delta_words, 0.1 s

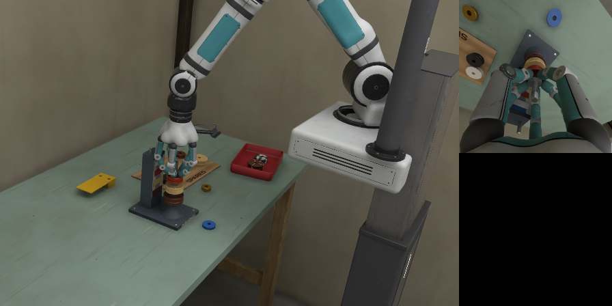R -72 640 1277, 0 100 0, -73 0 -68, 24, tips 0 -21 146, 18 -5 146, 11 15 145, -11 17 146, -20 -6 146. Camera 789, 5 41 91, 99 -12 0

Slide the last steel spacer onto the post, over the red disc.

R up 10 tipaway 0 open 2t500498500i502499500m501500500r499501500l498500500
